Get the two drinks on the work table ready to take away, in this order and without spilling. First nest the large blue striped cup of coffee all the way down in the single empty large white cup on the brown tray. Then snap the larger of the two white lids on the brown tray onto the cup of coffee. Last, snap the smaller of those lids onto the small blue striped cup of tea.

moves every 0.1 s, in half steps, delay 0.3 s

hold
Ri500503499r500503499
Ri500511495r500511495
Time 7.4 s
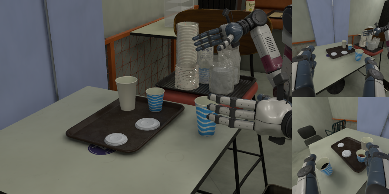C524 R556598596416529453454510588126t500425645i523574647m500574647r477574647e632643582 L554593447448507585586508551126t500576645i523426647m500426647r477426647e638554350

Ri500517491r500517491
Ri500521487r500521487
Ri500517489r500517489
Ri500511492r500511492
Ri500508494r500508494
hold
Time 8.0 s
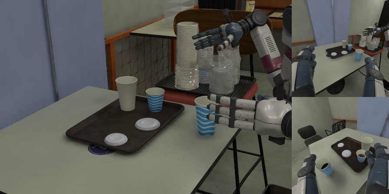C524 R556598596416529453454510588126t500425645i523592637m500574647r477592637e632643582 L554593447448507585586508551126t500576645i523426647m500426647r477426647e638554350

hold
R500502496502498499500
R498506490505492496500e516492513
R497510482510486494500e532482526
R497514473516482491500e541474537
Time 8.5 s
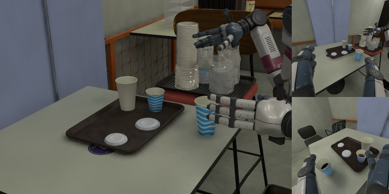C524 R556598596416529453454510588126t500424645i523603629m500574647r477603629e632643582 L554593447448507585586508551126t500576645i523426647m500426647r477426647e638554350

R497518467519478488500e542470545
R496520465519476488500e528468547
R496520465519474488500e509472542
R496518463519474488500e503470544
R496518463521474487500e511460552
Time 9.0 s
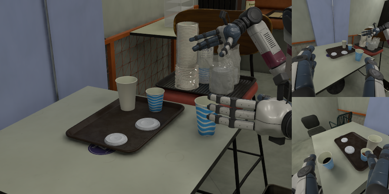C524 R555601589427542446442504581126t500424645i523603629m500574647r477603629e640638590 L554593447448507585586508551126t500576645i523426647m500426647r477426647e638554350

R496520463521476487500e509456553
R496520463521476487500e491464547
R493520462519474488500
R493518462519474488500
R495518461521474487500e472458548
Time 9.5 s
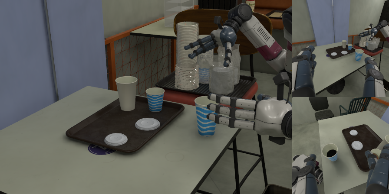C524 R555607580446559440425498566126t500424645i523603629m500574647r477603629e642629602 L554593447448507585586508551126t500576645i523426647m500426647r477426647e638554350

R495518461521476487500e475442556
R495520461520476485500e469438556
R496520463519476488500e461444546
R494518466517476489500e452454537
R497514471513480490500
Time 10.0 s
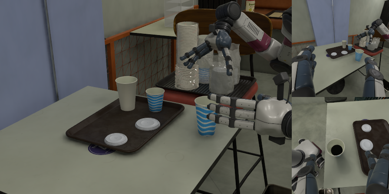C524 R554612569467575443412497547126t500424645i523603629m500574647r477603629e635619614 L554593447448507585586508551126t500576645i523426647m500426647r477426647e638554350

R498510479510488494500
R500506489507494497500
hold
R500500500500498500500
hold
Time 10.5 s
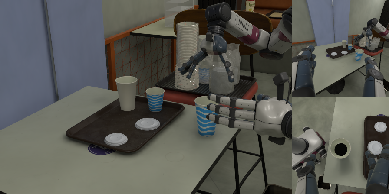C524 R553617562483585449405500531126t500424645i523603629m500574647r477603629e625607623 L554593447448507585586508551126t500576645i523426647m500426647r477426647e638554350

hold
R497516493t500505500m500495500
R494534485t500512500m500488500
R494546481t500509503i500498501m500486504r500498501
R494550481t500500499i500499500m500500499r500499500
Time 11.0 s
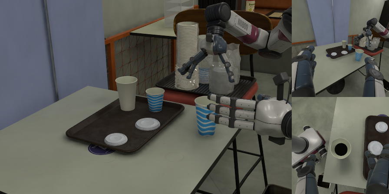C524 R553617562484585450405500530126t500425645i523603629m500574647r477603629e624606624 L554593447448507585586508551126t500576645i523426647m500426647r477426647e638554350

R494548481t500501499m500499499
R494542485i500502499m500501498r500502499
R495536489t500503499m500498499
R498532490t500505501i500500501m500492501r500500501
R499530492t500519502i500494505m500470501r500494505
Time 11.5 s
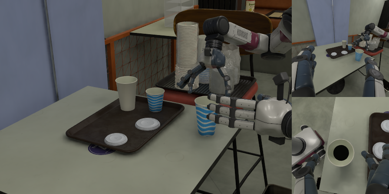C524 R551629557484585449405500530113t500433646i523602629m500563647r477602629e625608623 L554593447448507585586508551126t500576645i523426647m500426647r477426647e638554350

R498526494t500504501i500499501m500494501r500499501
R498516496t500498499i500502498m500509499r500502498
Rt500492498i500504496m500519498r500504496
Rt500495498i500503497m500512497r500503497
Ri500503497m500503499r500503497
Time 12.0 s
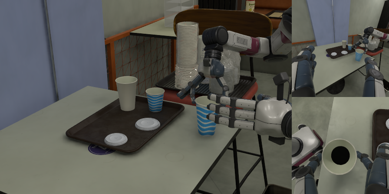C524 R551637555484585450405500530088t500443647i523599633m500549649r477599633e626610622 L554593447448507585586508551126t500576645i523426647m500426647r477426647e638554350

hold
Rt500509500i500503497m500494500r500503497
Rt500507500
Rt500505500m500495500
Rm500494500
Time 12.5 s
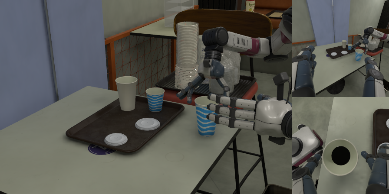C524 R551637554484585450405500530108t500437645i523600632m500562647r477600632e626610622 L554593447448507585586508551126t500576645i523426647m500426647r477426647e638554350

Rm500494500
Rt500501500m500495500
Rt500503500m500494500
Rt500504500m500494500
Rt500504500m500494500
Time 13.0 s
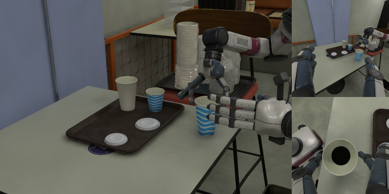C524 R551637554484585450405500530093t500443645i523599633m500553646r477599633e626610622 L554593447448507585586508551126t500576645i523426647m500426647r477426647e638554350

Rt500504500m500494500
Rt500499500m500499500
Rt500502500i500503497m500494500r500503497
Rt500506501i500501500m500489500r500501500
Rt500510501i500497503m500485500r500497503
Ri500494504m500487500r500494504
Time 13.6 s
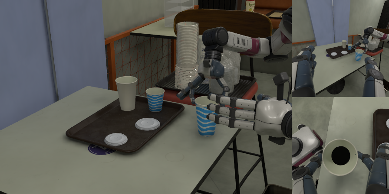C524 R551637554484585450405500530084t500446645i523599633m500548646r477599633e626610622 L554593447448507585586508551126t500576645i523426647m500426647r477426647e638554350

Rt500512500i500494505m500485499r500494505
Rt500511500i500493505r500493505
Ri500493504r500493504
Rt500509500
Ri500495503m500486499r500495503
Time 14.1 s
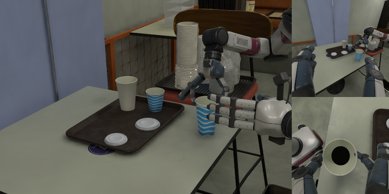C524 R551637554484585450405500530079t500448645i523594636m500545647r477594636e626610622 L554593447448507585586508551126t500576645i523426647m500426647r477426647e638554350

Ri500493504r500493504
R500496500
R499484503
R495466504
R492444506t500511499i500498501m500485498r500498501
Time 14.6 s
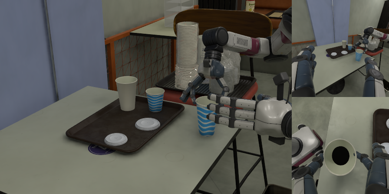C524 R551637554484585450405500530075t500450645i523585642m500543647r477585642e626610622 L554593447448507585586508551126t500576645i523426647m500426647r477426647e638554350

R489426509
R485414511
R484410513
R479410517e456440525
R472414522e459432526
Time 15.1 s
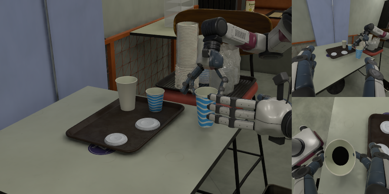C524 R549626556484585450405500530070t500453645i523580645m500541647r477580645e622607624 L554593447448507585586508551126t500576645i523426647m500426647r477426647e638554350

R463430526500506500500
R457448531500512500500
R459466532498522501500
R461478531498532501500
R458488535500538500500
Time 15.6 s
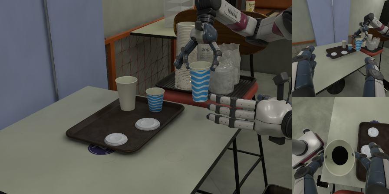C524 R543605561483585450405500531068t500454644i523579645m500539646r477579645e610593629 L554593447448507585586508551126t500576645i523426647m500426647r477426647e638554350

R450494540502538499500
R443498545500538500500
R439498547501538502500
R439498547501540502500
R437498547501540502500
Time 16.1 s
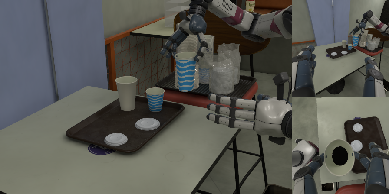C524 R531599570471585456417501556067t500454644i523579645m500539646r477579645e608589630 L554593447448507585586508551126t500576645i523426647m500426647r477426647e638554350

R438500549501538502500
R438500549503538501500
R437500547502538499500e483458505
R437498546500538500500e480452504
R439498547501540502500e479452502
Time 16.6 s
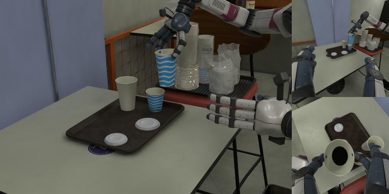C524 R514599582457585468441501581066t500454644i523579645m500538646r477579645e604584630 L554593447448507585586508551126t500576645i523426647m500426647r477426647e638554350

R437500547501540502500e477450501
R437500547501538502500
R437498546503538501500
R438496545503538501500
R440498544501536502500
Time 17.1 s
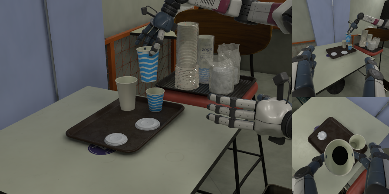C524 R497599595450585485472501596066t500455644i523579645m500538646r477579645e598572631 L554593447448507585586508551126t500576645i523426647m500426647r477426647e638554350

R447500539501532502500
R457500533501528502500
R469498524501520502500
R478498515503514501500
R489498509
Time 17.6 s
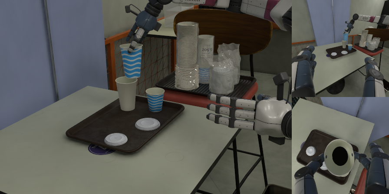C524 R481599607447585501504501600066t500455644i523579645m500538646r477579645e588560627 L554593447448507585586508551126t500576645i523426647m500426647r477426647e638554350

R496498502500502500500
hold
R502498499
hold
R500506500
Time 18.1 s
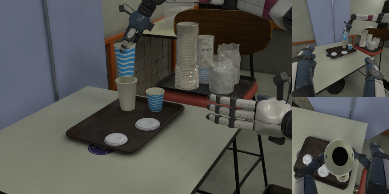C524 R476599611448585508515500599066t500455644i523579645m500538646r477579645e584557625 L554593447448507585586508551126t500576645i523426647m500426647r477426647e638554350

R500520500
R500538500
R502550499
R503556501
R500556500
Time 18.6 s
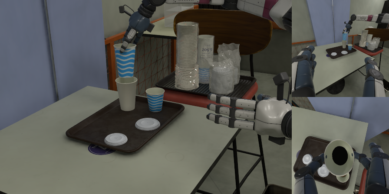C524 R476601611448585508515500599065t500455644i523579645m500538646r477579645e584557625 L554593447448507585586508551126t500576645i523426647m500426647r477426647e638554350

R500558500
R500556500
R502552499
R502548499
R502538499
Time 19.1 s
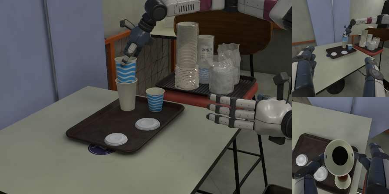C524 R476616611448585508515500599065t500455644i523579645m500538646r477579645e584559625 L554593447448507585586508551126t500576645i523426647m500426647r477426647e638554350

R501528502
R500520500
R500518500
R500518500
R502518499
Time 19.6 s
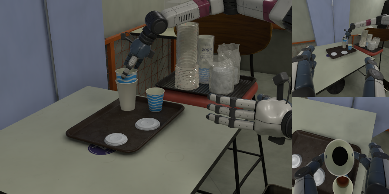C524 R476627611448585508515500599065t500455644i523579645m500538646r477579645e582560625 L554593447448507585586508551126t500576645i523426647m500426647r477426647e638554350

R502514499
hold
hold
hold
R500500500t500503500m500495499
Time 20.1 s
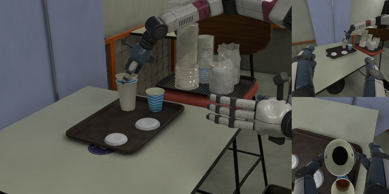C524 R476632611448585508515500599065t500455644i523579645m500538646r477579645e581560624 L554593447448507585586508551126t500576645i523426647m500426647r477426647e638554350

Rt500499500m500500501
Rt500498500m500502500
Rt500497500m500503500
Rt500496501m500503500
Rt500489502i500507496m500511500r500507496
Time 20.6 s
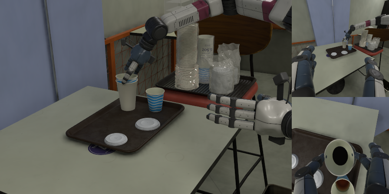C524 R476632611448585508515500599067t500454645i523579645m500539646r477579645e581560624 L554593447448507585586508551126t500576645i523426647m500426647r477426647e638554350

Rt500478501i500513492m500527499r500513492
Ri500517489m500530498r500517489
Rt500488499i500513491m500528497r500513491
Rt500497499i500511492m500519496r500511492
Rt500502499i500507494m500504499r500507494
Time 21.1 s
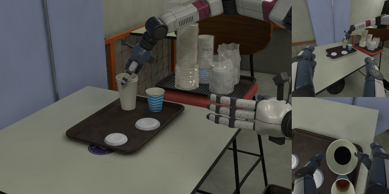C524 R476632611447585508514500599088t500442646i523585642m500548647r477585642e581560624 L554593447448507585586508551126t500576645i523426647m500426647r477426647e638554350

Rt500504499i500505496m500492501r500505496
Rm500489502
Rm500491502
Rm500494502
hold
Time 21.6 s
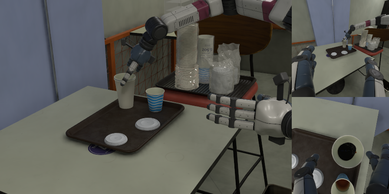C524 R476632611448585508515500599122t500434645i523601630m500573644r477601630e581560624 L554593447448507585586508551126t500576645i523426647m500426647r477426647e638554350

Rm500496501
hold
hold
hold
hold
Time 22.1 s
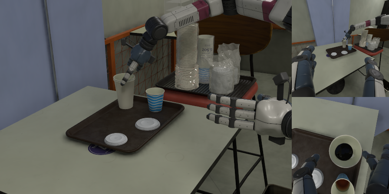C524 R476632611448585508515500599112t500435645i523602629m500565647r477602629e581560624 L554593447448507585586508551126t500576645i523426647m500426647r477426647e638554350

hold
hold
hold
hold
hold
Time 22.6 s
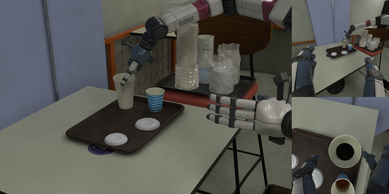C524 R476632611448585508515500599111t500435645i523602629m500564647r477602629e581560624 L554593447448507585586508551126t500576645i523426647m500426647r477426647e638554350

hold
hold
Rm500499501
hold
hold
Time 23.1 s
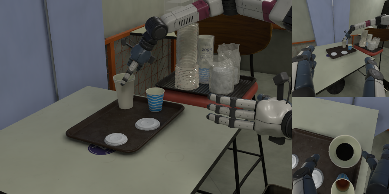C524 R476632611448585508515500599111t500435645i523602629m500564647r477602629e581560624 L554593447448507585586508551126t500576645i523426647m500426647r477426647e638554350

hold
hold
R500498500m500499500 L496500502
R500482500 L483502507498496496500
R499462498 L464506513495490493500
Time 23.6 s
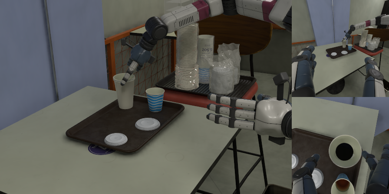C524 R476632611448585508515500599111t500435645i523602629m500564647r477602629e581560624 L554593447448507585586508551126t500576645i523426647m500426647r477426647e638554350

R500444489 L437508520491484489500
R500438485500498500500m500500499 L422510526489480485500
R500452485501494497500m500501499 L430510525490482487500
R501476487501488497500 L449508519492486490500
R499486487501486497500m500501500 L457506511494488492500
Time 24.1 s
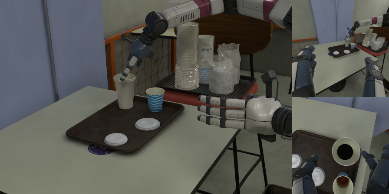C524 R477625610447585508515500599111t500435645i523602629m500563647r477602629e583560625 L546594449444512582583506556126t500576645i523426647m500426647r477426647e632556351

R500490489499486498500 L455506506494486492500
R499488483501482497500 L444506512494484492500
R501482471500474496500 L429508521491482489500e441550540
R502474458501468493500 L425508522490480487500
R501472454501466493500 L439508519493484488500
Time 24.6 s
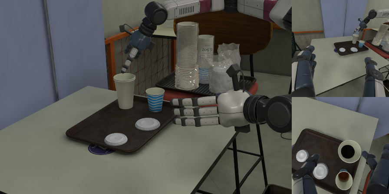C524 R477617606448586503505499600112t500435645i523602629m500564646r477602629e583559625 L532596454436524573576502565126t500576645i523426647m500426647r477426647e624578354

R502470454501464493500 L463504511495488493500
R502470454500464494500 L484500504
R502472454500466494500e483490485 L496500502
R501474454501466493500
R501474456501466493500
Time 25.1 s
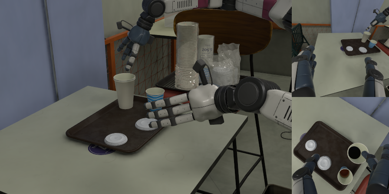C524 R477611596454588491477498597111t500435645i523602629m500564646r477602629e581556623 L516599458430535562566499575126t500576645i523426647m500426647r477426647e611585363

R500474457500468496500
R500478463500474496500
R500484474500480496500
R500490485501488497500
hold
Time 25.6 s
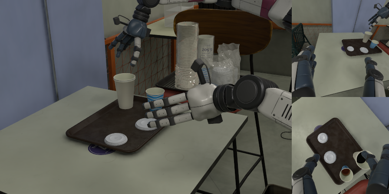C524 R478604584463590479449499586111t500435645i523602629m500564646r477602629e576552620 L516599458429535561565500576126t500576645i523426647m500426647r477426647e610585364

R499498498500498500500
hold
R500500500
hold
Rt500498500m500501500
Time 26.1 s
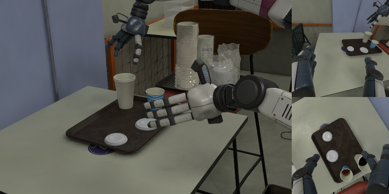C524 R478602580467591476440500580111t500435645i523602629m500564646r477602629e573550618 L516599458429535561565500576126t500576645i523426647m500426647r477426647e610585364

Rt500495501m500504501
Rt500492500m500508500
Rt500492500m500508500
Rt500494500
hold
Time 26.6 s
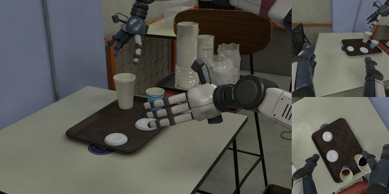C524 R478602580467591476440500580115t500433645i523602629m500566647r477602629e573550618 L516599458429535561565500576126t500576645i523426647m500426647r477426647e610585364

hold
hold
hold
Lt500491504i500508504m500508504r500508504
Lt500458511i500523508m500523508r500523508
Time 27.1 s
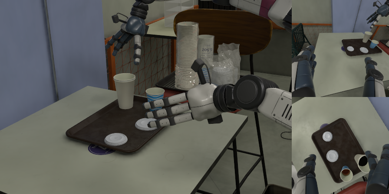C524 R478602580467591476440500580126t500424645i523602629m500574647r477602629e573550618 L516599458429535561565500576126t500576645i523426647m500426647r477426647e610585364

Lt500425506i500545510m500545510r500545510
Lt500402487i500555506m500555506r500555506
Lt500417477i500541502m500541502r500541502
Li500523499m500523499r500523499
Lm500508499
